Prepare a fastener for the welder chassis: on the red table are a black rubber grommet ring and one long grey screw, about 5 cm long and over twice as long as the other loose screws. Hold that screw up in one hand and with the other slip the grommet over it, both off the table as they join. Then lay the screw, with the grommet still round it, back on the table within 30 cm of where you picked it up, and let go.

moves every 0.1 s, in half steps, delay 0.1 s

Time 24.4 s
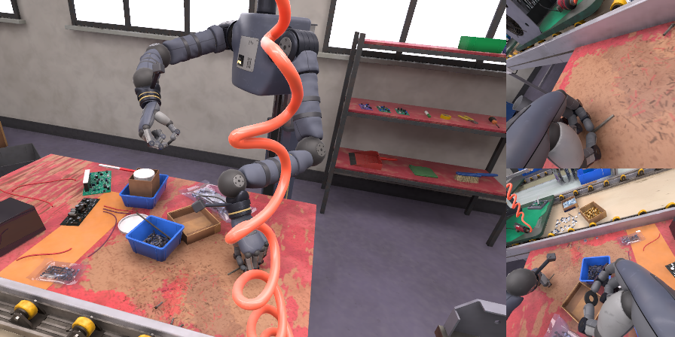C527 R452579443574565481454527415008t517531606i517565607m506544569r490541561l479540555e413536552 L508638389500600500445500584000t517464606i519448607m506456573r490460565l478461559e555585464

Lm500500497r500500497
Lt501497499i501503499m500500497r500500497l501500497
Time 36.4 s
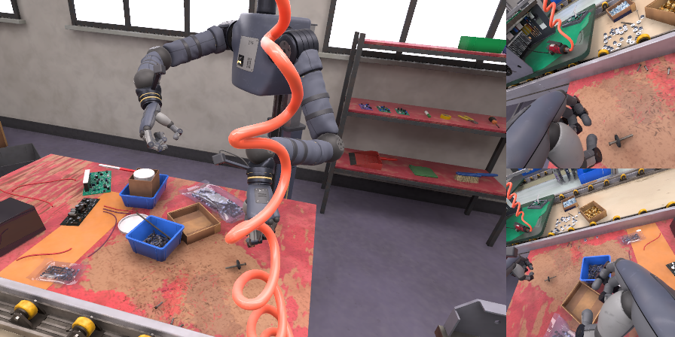C527 R452580443574565481454527415019t517523606i517571608m506544574r490540566l479539560e414538553 L509614389488599497479500598005t517468606i518438607m507456574r490460566l479461560e569582467

hold
hold
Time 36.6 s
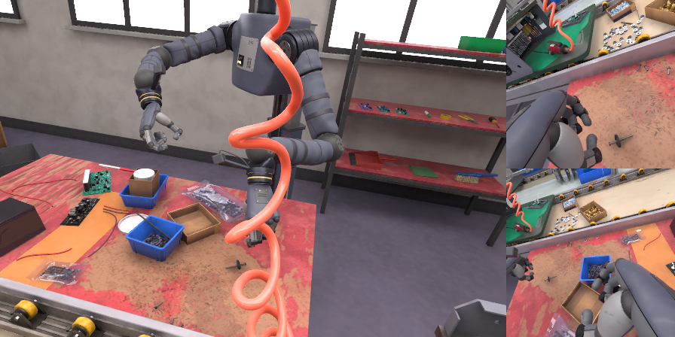C527 R452580443574565481454527415019t517523606i517571608m506544574r490540566l479539560e414538553 L509614389488599497479500598005t517468606i518438607m507456574r490460566l479461560e569582467

hold
hold
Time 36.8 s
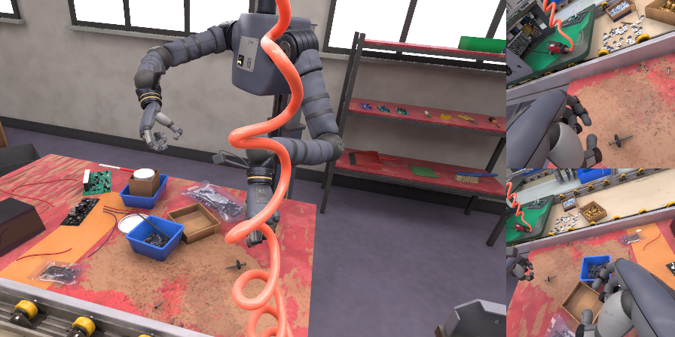C527 R452580443574565481454527415019t517523606i517571608m506544574r490540566l479539560e414538553 L509614389488599497479500598005t517468606i518438607m507456574r490460566l479461560e569582467

done
